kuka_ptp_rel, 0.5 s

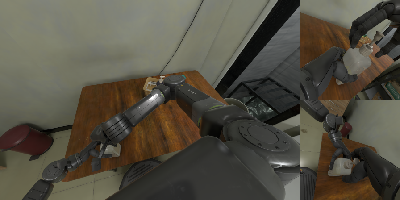R joints 70 17 -91 128 37 -82 64, 286 74 170, 0 -2 -100, 69 72 -1, 71, tips 15 3 125, 21 90 125, 4 90 126, -12 90 122, -27 92 108. L joints 2 48 -37 108 111 -36 -9, 289 77 80, -39 -82 -42, -90 43 0, 60, tips 14 -7 124, 21 -82 125, 4 -82 125, -12 -82 121, -26 -80 109. Torso joints 322. Base. Head -28 50. Camera 69 -34 658, 55 -30 -78, -47 -88 1

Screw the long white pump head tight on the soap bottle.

R: PTP_REL {A1 11.36, A2 3.29, A3 -5.57, A4 -13.02, A5 43.34, A6 27.77, A7 -66.42}
R: GRIP(71.7)
L: PTP_REL {A1 0.03, A2 0.24, A3 0.08, A4 0.33, A5 0.01, A6 0.07, A7 0.26}
L: GRIP(45.4)
L: SET_thumb({thumb_x 1.2, thumb_y 0.1, thumb_z -1.0})
L: SET_middle({middle_x -0.4, middle_y -1.0, middle_z 0.7})
L: SET_little({little_x -0.4, little_y -2.1, little_z -0.1})
SET_torso({t1 -1.8})
